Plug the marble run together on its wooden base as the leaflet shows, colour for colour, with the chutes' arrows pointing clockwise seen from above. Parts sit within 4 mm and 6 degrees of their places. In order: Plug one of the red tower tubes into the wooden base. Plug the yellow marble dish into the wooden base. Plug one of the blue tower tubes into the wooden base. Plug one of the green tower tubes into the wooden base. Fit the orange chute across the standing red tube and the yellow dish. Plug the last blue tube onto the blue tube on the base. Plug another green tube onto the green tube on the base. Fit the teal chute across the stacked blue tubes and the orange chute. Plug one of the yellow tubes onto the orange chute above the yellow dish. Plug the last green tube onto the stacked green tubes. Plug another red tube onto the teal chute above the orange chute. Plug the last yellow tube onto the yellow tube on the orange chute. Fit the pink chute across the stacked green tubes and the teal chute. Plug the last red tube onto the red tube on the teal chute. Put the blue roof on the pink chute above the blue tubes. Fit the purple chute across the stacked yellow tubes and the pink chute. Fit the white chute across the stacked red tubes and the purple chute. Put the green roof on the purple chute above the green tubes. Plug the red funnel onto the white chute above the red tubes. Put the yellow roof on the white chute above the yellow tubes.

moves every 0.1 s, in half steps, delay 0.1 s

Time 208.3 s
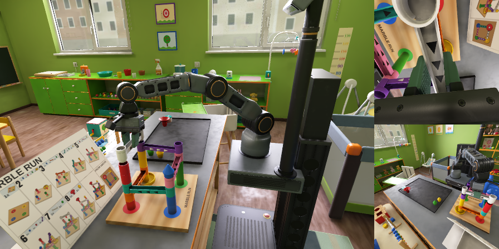C523 R441593425498599487401500517023e520550463

R500516502
R500516502
R500518500
R500518500
R500512502
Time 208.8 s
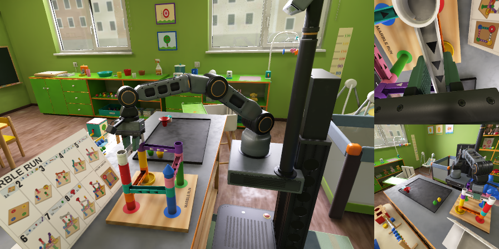C523 R441597425498599487401500517023e520550463

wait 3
R500504500498500500516
R500502500
hold
hold
R500502500500500500500
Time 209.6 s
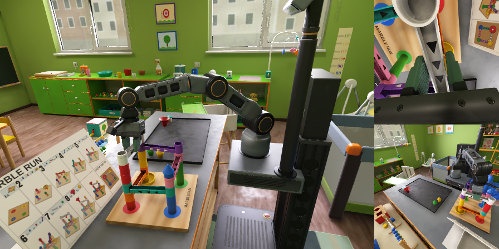C523 R441598425498599486401500516033e520550463

hold
hold
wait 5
R500500500
hold
hold
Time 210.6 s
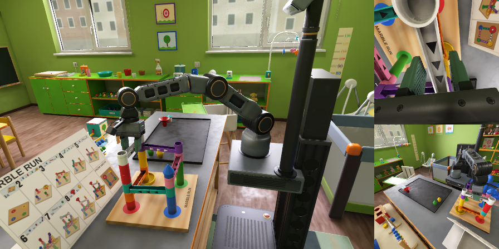C523 R441597425498599486401500516039e520550463

hold
R501482504500500500515
R502458508
R502432514
R503420526500504500500
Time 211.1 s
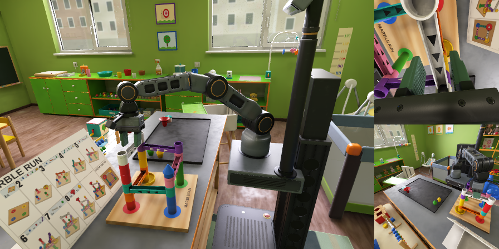C523 R441591426498599486401500516045e520550463

R503440559502518500500
R500470591504530499500
R500500605503536497500
R500520605503538497500
R500532605504538499500
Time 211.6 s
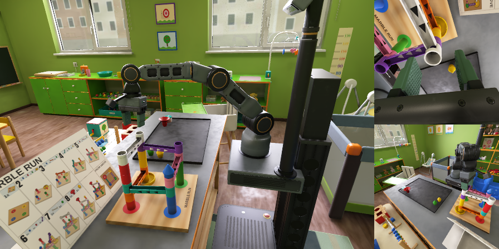C523 R441581446496599489408500539054e523544471

R500538605506536499500
R500542603505536497500
R499544601503538497500
R499548599503538497500
R500552597503536497500
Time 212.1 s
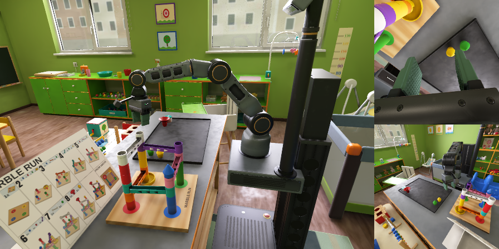C523 R441591475495600494427500569054e527539482

R501560593503536497500
R501570586503538497500
R501580576503538495500
R500586564503536495500
R500594549503536497500
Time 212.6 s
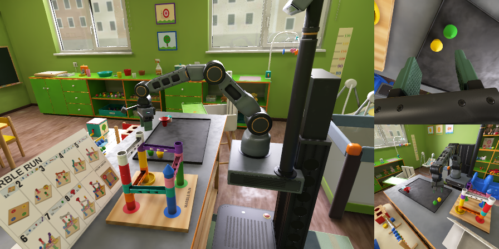C523 R441610498498600498456501590054e524541490

R501596537501536498500
R502586522501530498500
R501572510501524498500
R501554504501514498500
R500536502
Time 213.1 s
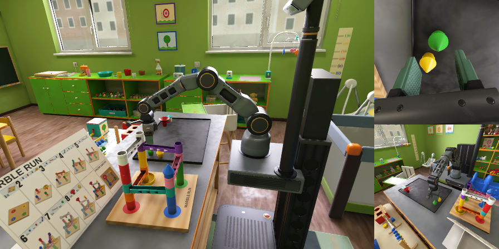C523 R441632505500600500483500598054e517549494

R500518500
hold
hold
hold
R499510502
R497522503
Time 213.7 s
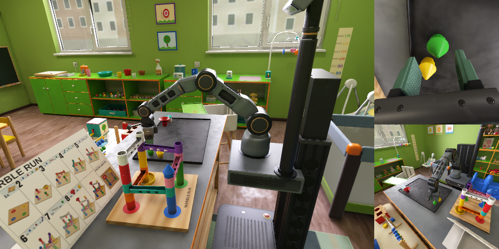C523 R441635505500600500483500599054e516550495

R497534503
R499542502
R500544502
R500538500
R500530500
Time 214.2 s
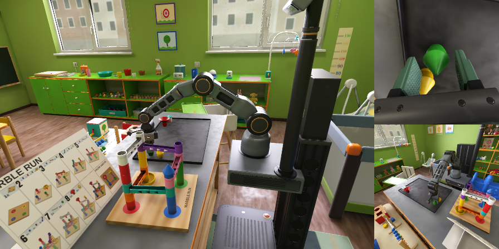C523 R440645506501600500483500599054e513555495

R500522500
hold
R500504500
R500502500500500500460
R500502500500500500460
R500502500500500500460
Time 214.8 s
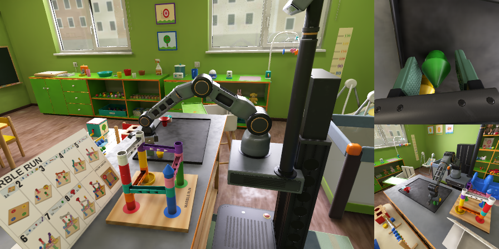C523 R440648506500600500483500599054e511557495

R500502500500500500460
R500502500500500500460
hold
hold
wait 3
R500480500
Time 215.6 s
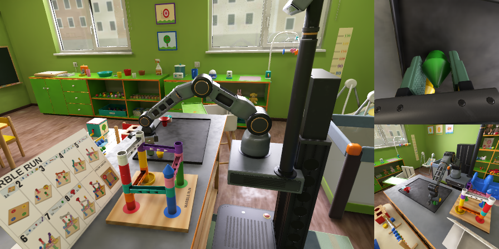C523 R440648506500600500483500599038e511557495

R500456500
R500428500
R501410498
R509402485500498500500
R519406470500496500500
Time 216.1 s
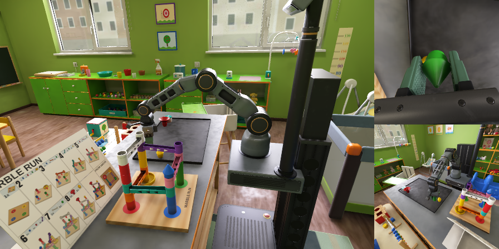C523 R441631505500600500483500599038e516550495

R531418453500494500500
R541430436500492500500
R549440424500490500500
R554450420500490498500
R555458418498490499500
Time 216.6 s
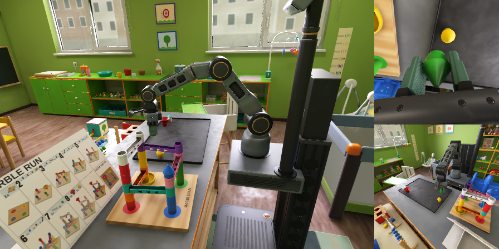C523 R450611491499600501477499597038e530536488

R555460416498490499500
R554462414500490498500
R556464413500490498500
R556466413500490500500
R556466413500490500500
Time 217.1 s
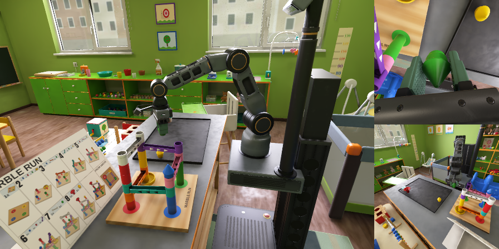C523 R466599466500600500467500594038e545528481

R556468413500490498500
R553472418500492498500
R548480428498494499500
R538490441498494500500
R526502458
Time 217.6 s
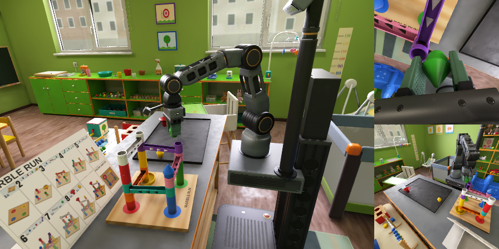C523 R481591445500600500460500592038e555524478

R514512476500498498500
R506510490
R501506498
hold
hold
R501508496
